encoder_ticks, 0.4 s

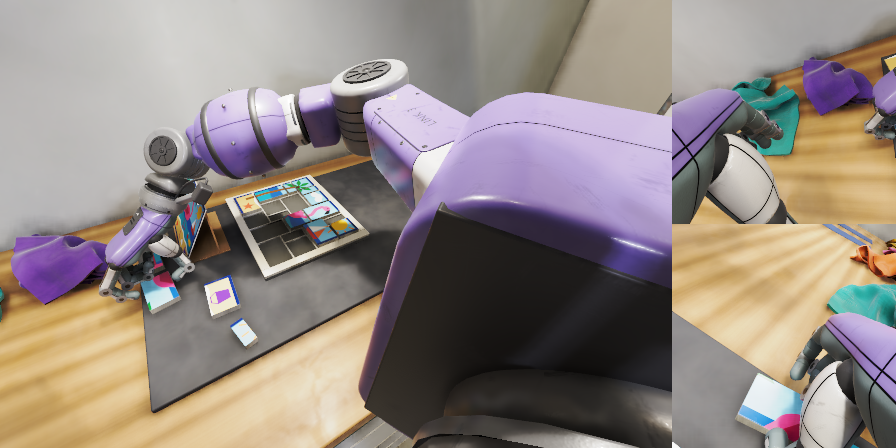R joints -53 128 72 84 130 -52 -51, 550 -183 23, -14 8 -99, 37 93 3, 31, tips 16 15 107, 16 78 108, 6 44 74, -10 40 66. L joints 121 14 -64 113 57 -115 82, 484 -31 206, 0 0 -100, -100 0 0, 96, tips 15 12 123, 21 -106 124, 4 -106 125, -13 -107 122. Torso joints 314. Base. Head -61 40. Camera 158 -74 404, 38 -67 -64, -87 -49 0
1449,3504,2865,3006,3533,1451,1470,31,16,15,107,16,78,108,6,44,74,-10,40,66,3424,2212,1324,3333,2695,738,2978,96,15,12,123,21,-106,124,4,-106,125,-13,-107,122,314,0,0,2048,1358,2503

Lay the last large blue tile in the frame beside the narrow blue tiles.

1438,3507,2864,3001,3534,1458,1461,31,16,15,107,16,78,108,6,44,74,-10,40,66,3424,2212,1324,3333,2695,738,2978,96,15,12,123,21,-106,124,4,-106,125,-13,-107,122,314,0,0,2048,1358,2503
